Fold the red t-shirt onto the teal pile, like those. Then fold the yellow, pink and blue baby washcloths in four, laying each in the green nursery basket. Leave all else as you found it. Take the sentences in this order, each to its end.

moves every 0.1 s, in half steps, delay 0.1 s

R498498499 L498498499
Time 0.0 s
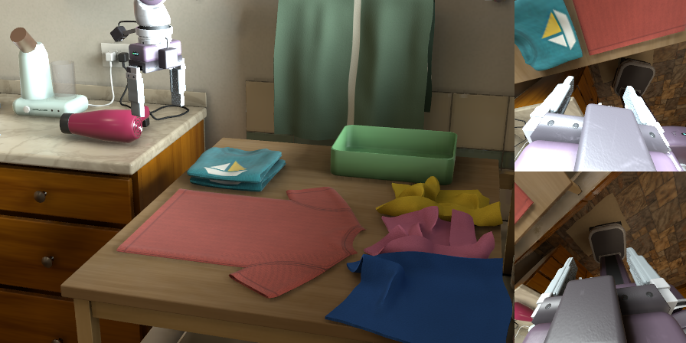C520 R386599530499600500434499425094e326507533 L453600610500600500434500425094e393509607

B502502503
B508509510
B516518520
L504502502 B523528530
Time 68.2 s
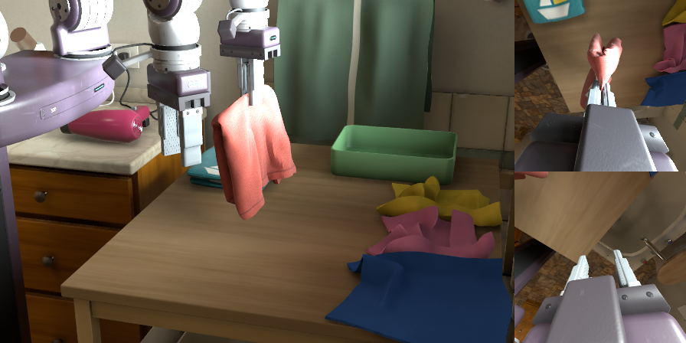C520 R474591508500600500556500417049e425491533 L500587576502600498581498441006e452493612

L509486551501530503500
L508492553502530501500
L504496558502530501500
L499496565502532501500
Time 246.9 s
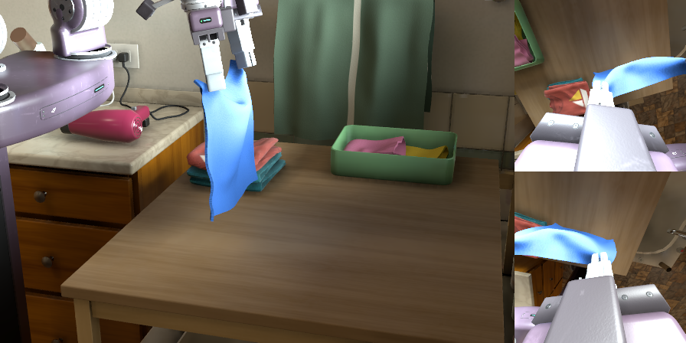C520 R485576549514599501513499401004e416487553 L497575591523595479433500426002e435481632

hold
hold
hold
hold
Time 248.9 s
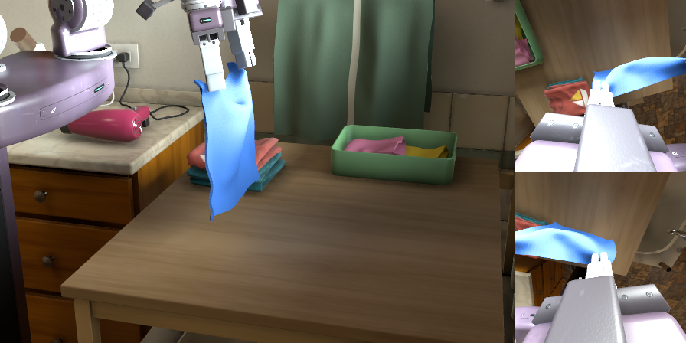C520 R485576549514599501513499401004e416487553 L497575591523595479433500426002e435481632

hold
hold
hold
hold
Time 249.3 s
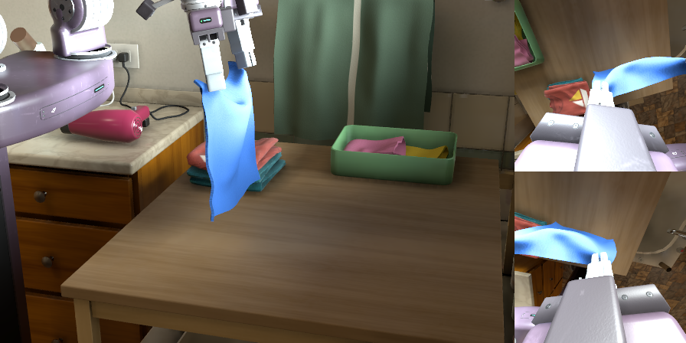C520 R485576549514599501513499401004e416487553 L497575591523595479433500426002e435481632

hold
hold
hold
hold
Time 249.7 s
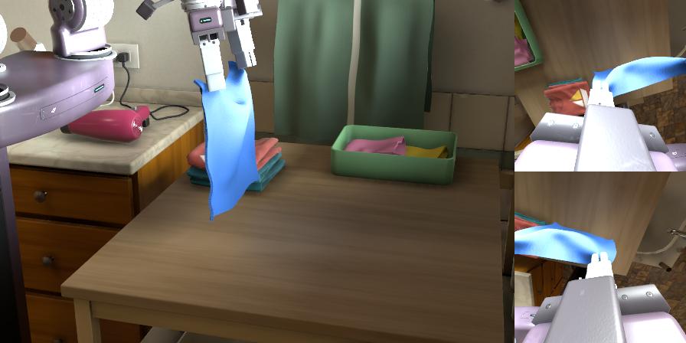C520 R485576549514599501513499401004e416487553 L497575591523595479433500426002e435481632

hold
hold
hold
hold
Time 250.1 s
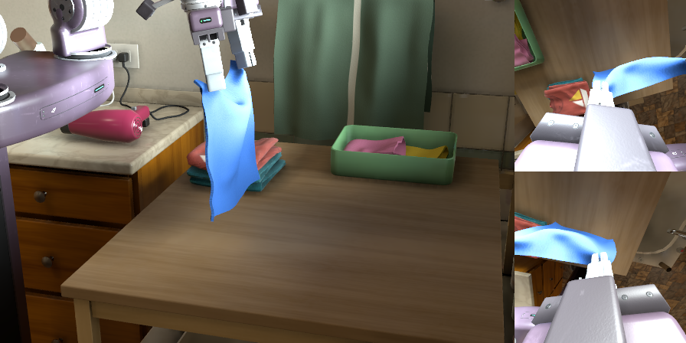C520 R485576549514599501513499401004e416487553 L497575591523595479433500426002e435481632

hold
hold
hold
hold
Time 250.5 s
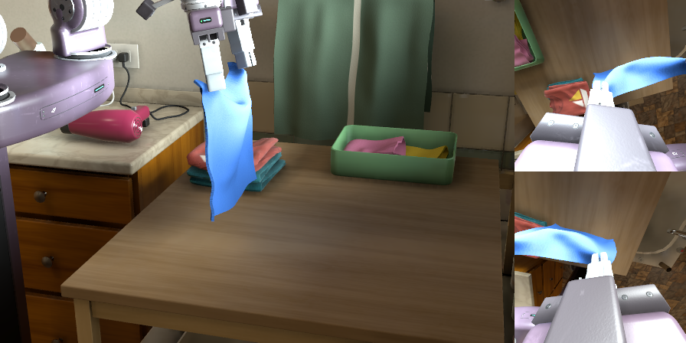C520 R485576549514599501513499401004e416487553 L497575591523595479433500426002e435481632

hold
hold
hold
hold
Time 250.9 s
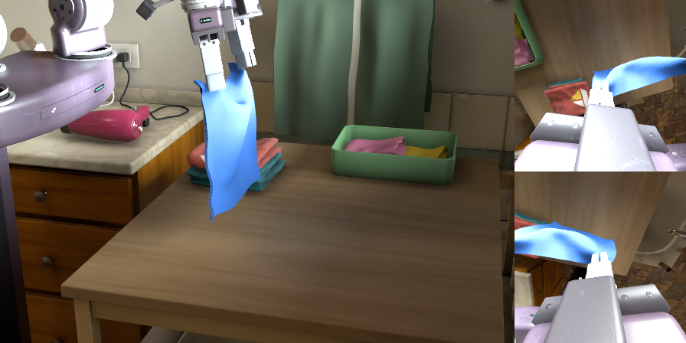C520 R485576549514599501513499401004e416487553 L497575591523595479433500426002e435481632

hold
hold
hold
hold
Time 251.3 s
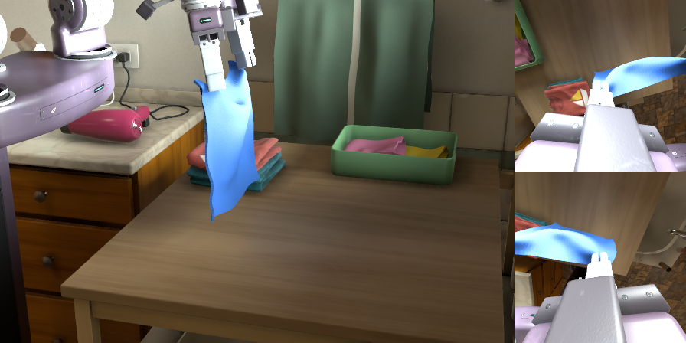C520 R485576549514599501513499401004e416487553 L497575591523595479433500426002e435481632

R496508500 L495508502
R493520501 L492518503
R492528503 L490526502
R492532503501500498500 L490528502
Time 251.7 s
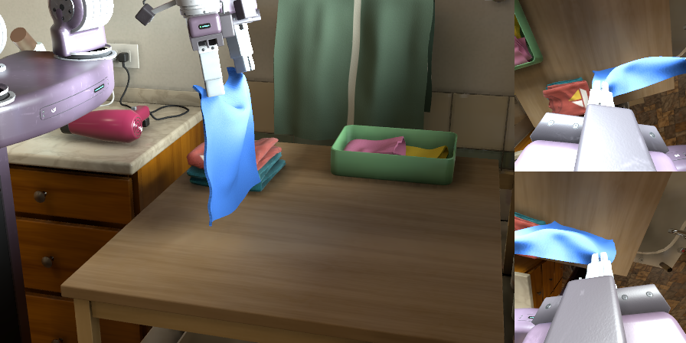C520 R484579550514599501513499401004e416487553 L497578592523595479433500426002e435482631

R493536501 L490532502
R493536501 L492534503
R493534501501498498500 L493532501
R496532500 L495530502
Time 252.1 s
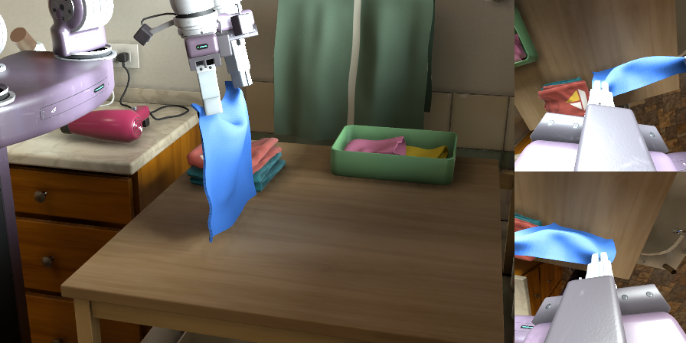C520 R483587550515599502513500401004e418489553 L495585592523595479433500426002e438483630

R501528498501500498500 L500526500
R505522498499500497500 L506524500
R512520497499500497500 L512522497
R517520496 L518520494
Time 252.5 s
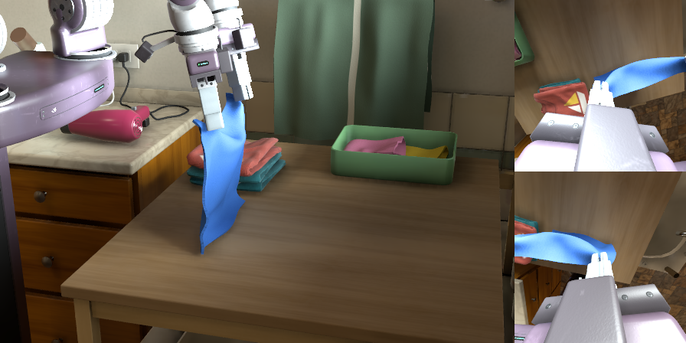C520 R484593549516599502513500401004e421492552 L496591592523595479433500426002e441486628

R522520494501500498500 L522518494
R523518492 L522520494
R525518493 L525520493
R525518493499500497500 L525518493
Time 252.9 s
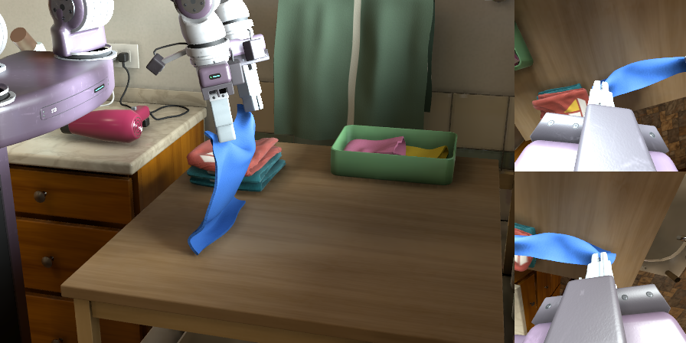C520 R489598548516599502513500401004e426495551 L501596590523595479432500426002e447489625

R527518492 L526520494
R532520492 L530520491
R534520491501500498500 L534520491
R535520489 L534520491
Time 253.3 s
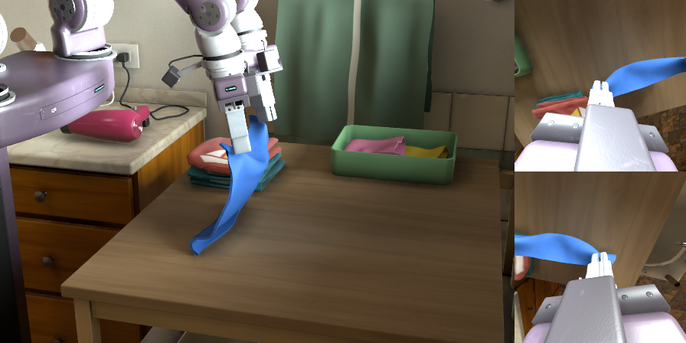C520 R496602546517599502513500401004e432500550 L508600588523595479433500426002e453494623

R534518491 L534518491499500497500
R534516491499500497500 L534516491
R532516492 L533516490
R530516491 L532516492497500497500
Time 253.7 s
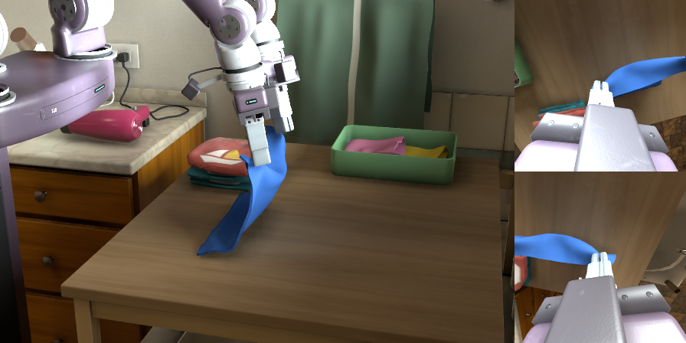C520 R504607544518598502513500401004e439505549 L516605586524595479432500426002e459500621

R530516491501500498500 L530516491
R530514491502500496500 L530516491
R530514491 L530516491
R530516491 L530516491
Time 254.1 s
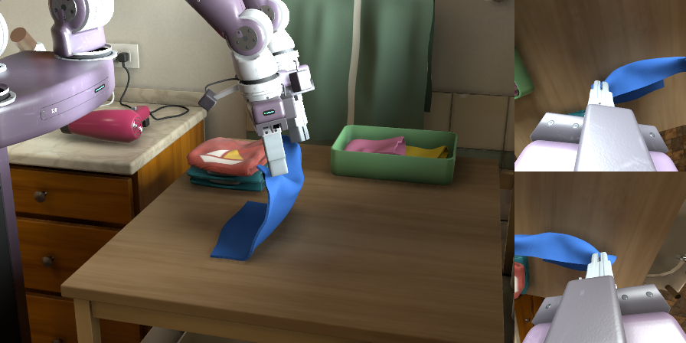C520 R511610542519598503513500401004e444511548 L523609584524594478432500426002e464505619

R530516491499500497500 L530516491
R529512493 L529514493498498499500
R525510493 L524512495
R522510494 L519510495499500497500
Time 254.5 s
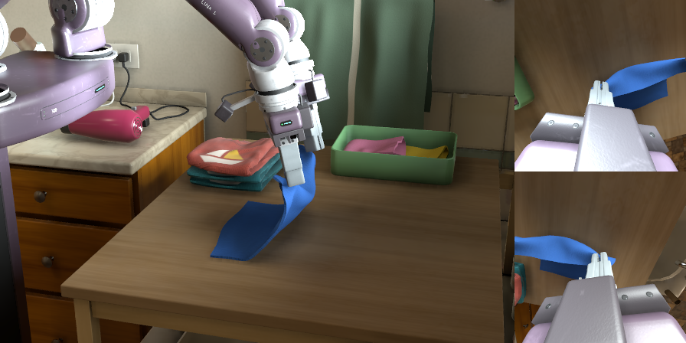C520 R518614540520598502513500401004e449517546 L529612582524594478433500426002e469511617

R515508495 L515506495
R510504498 L512504497
R505500498 L505500498498500499500
R500498500501498498500
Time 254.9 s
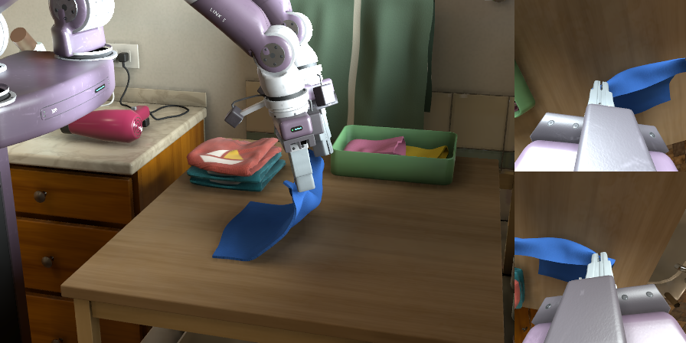C520 R521616539520598502513500401004e451521546 L533614581525594477433500426002e471514617

hold
L497498501
hold
hold
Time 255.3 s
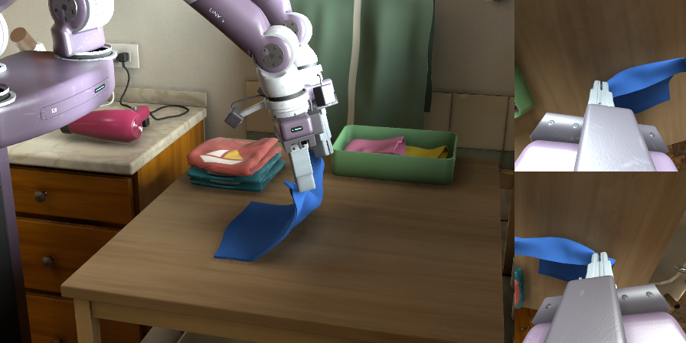C520 R521616539521598503514500401004e451521546 L533614581525594477433500426002e471514617

hold
hold
hold
hold
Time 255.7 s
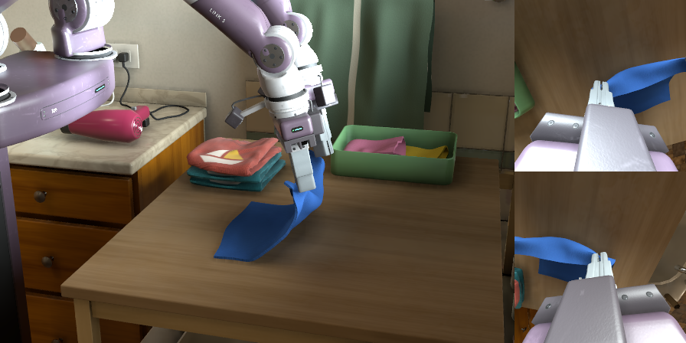C520 R521616539521598503514500401004e451521545 L533614581525594477433500426002e471514617

hold
hold
hold
hold
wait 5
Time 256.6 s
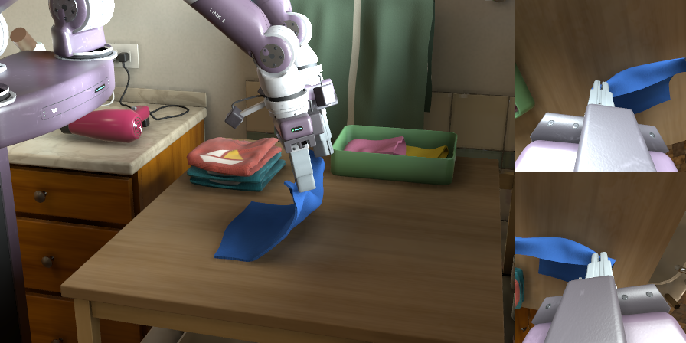C520 R521616539521598503514500401004e451521545 L533614581525594477433500426002e471514617

hold
hold
hold
hold
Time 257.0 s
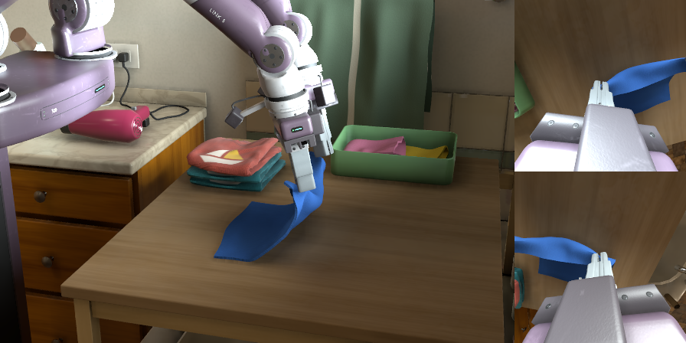C520 R521616539521598503514500401004e451521545 L533614581525594477433500426002e471514617

hold
hold
hold
hold
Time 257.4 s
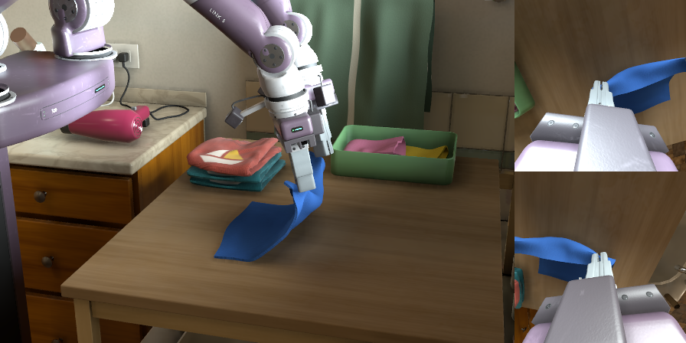C520 R521616539521598503514500401004e451521545 L533614581525594477433500426002e471514617

hold
hold
hold
hold
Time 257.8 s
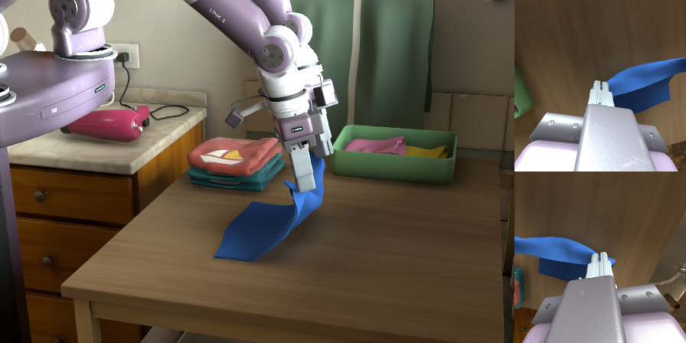C520 R521616539521598503514500401004e451521545 L533614581525594477433500426002e471514617

hold
hold
hold
hold
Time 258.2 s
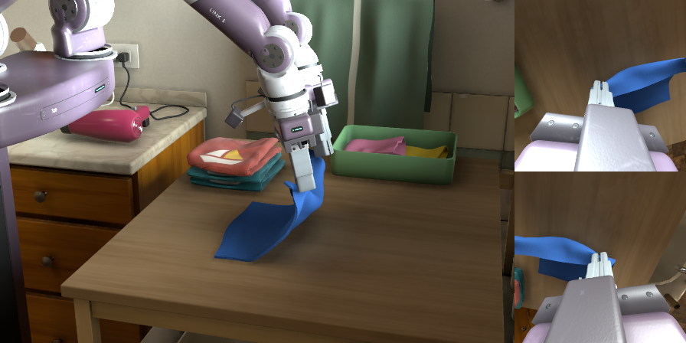C520 R521616539521598503514500401004e451521545 L533614581525594477433500426002e471514617

hold
hold
hold
hold
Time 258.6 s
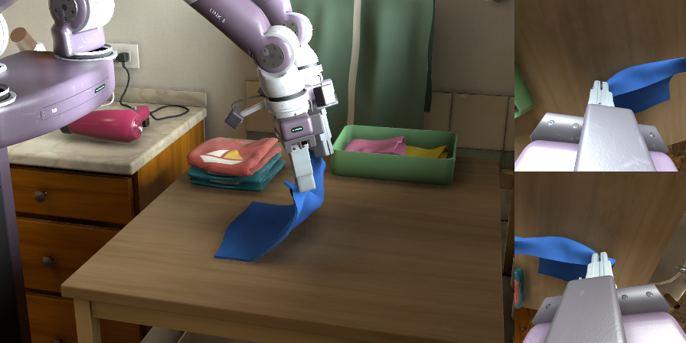C520 R521616539521598503514500401004e451521545 L533614581525594477433500426002e471514617

hold
hold
hold
hold
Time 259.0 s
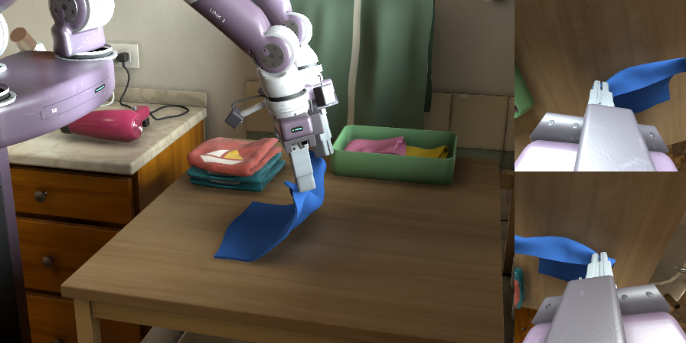C520 R521616539521598503514500401004e451521545 L533614581525594477433500426002e471514617

hold
hold
hold
hold
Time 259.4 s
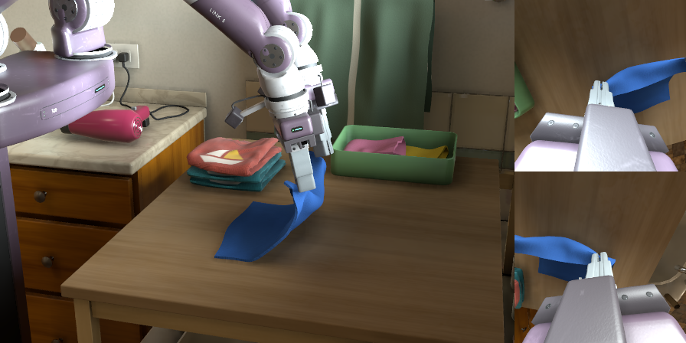C520 R521616539521598503514500401004e451521545 L533614581525594477433500426002e471514617

hold
hold
hold
hold
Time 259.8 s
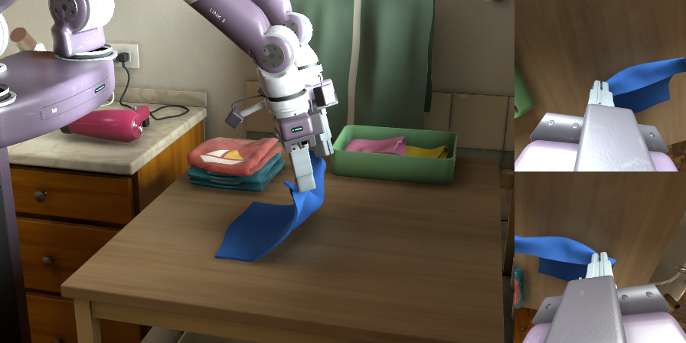C520 R521616539521598503514500401004e451521545 L533614581525594477433500426002e471514617

hold
hold
hold
hold
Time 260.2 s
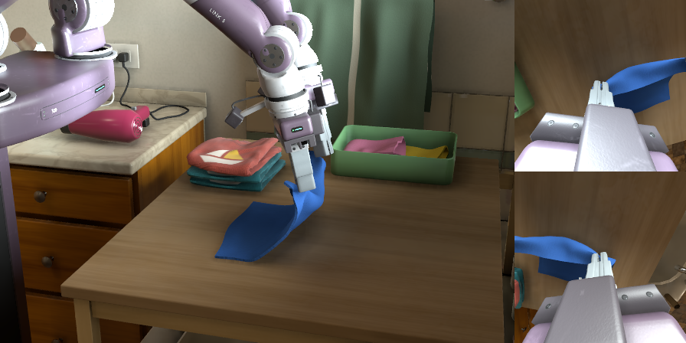C520 R521616539521598503514500401004e451521545 L533614581525594477433500426002e471514617

hold
hold
hold
hold
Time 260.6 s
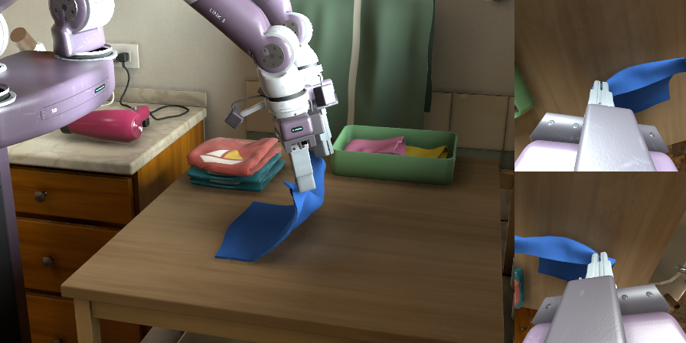C520 R521616539521598503514500401004e451521545 L533614581525594477433500426002e471514617

hold
hold
hold
hold
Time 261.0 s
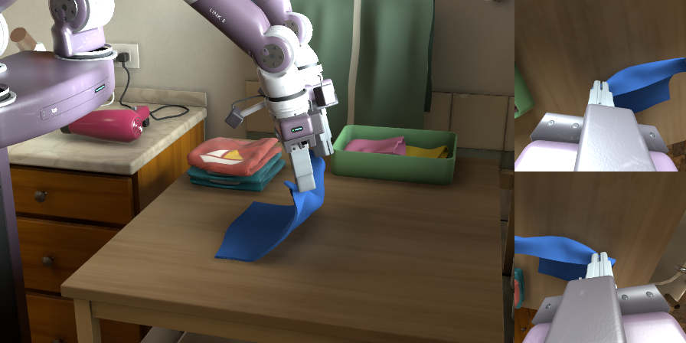C520 R521616539521598503514500401004e451521545 L533614581525594477433500426002e471514617

hold
hold
R493502501 L492502503501498498500
R486506503499500497500 L485504505
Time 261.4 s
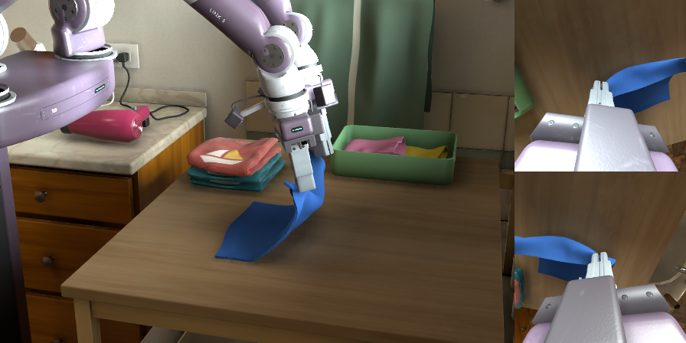C520 R521616539521598503514500401004e451521545 L533614581526594477433500426002e471514617

R479508504 L478508506503496499500
R474508504502500496500 L474510506503494499500
R472512504502500496500 L471512507503494499500
R471514503502500496500 L469512506501494498500
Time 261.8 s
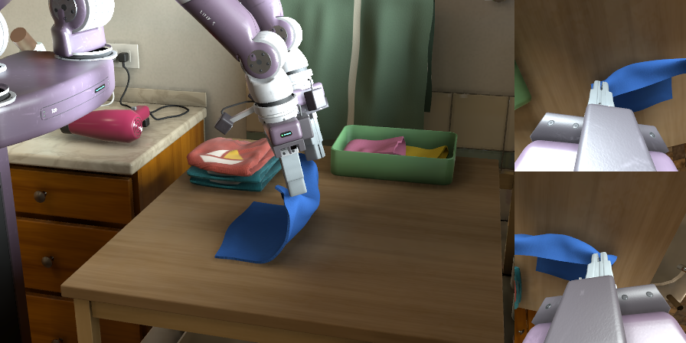C520 R517618539523597503513500401004e449519546 L529617582527594479435502424002e469513616

R470514505500500496500 L469514506501496498500
R470514505 L469516506503496499500
R472516505501500498500 L470516509503494499500
R472516505502500496500 L470514509503496497500
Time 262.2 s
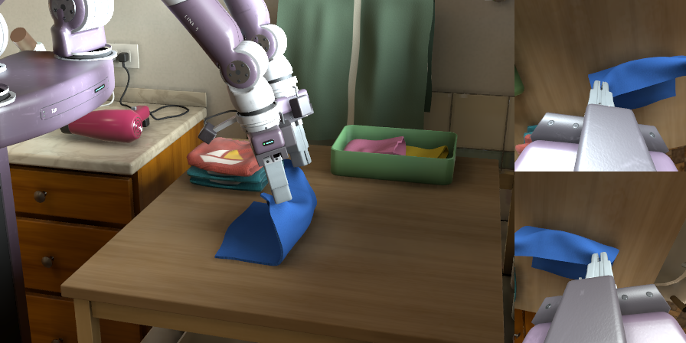C520 R511621540525597503513499401004e447517546 L522620584529594481438503422002e467512615

R470518505 L468516508503496497500
R467518506500500496500 L466520508503496499500
R467520506 L466520508503496499500
R469520506500498496500 L466518508503496497500
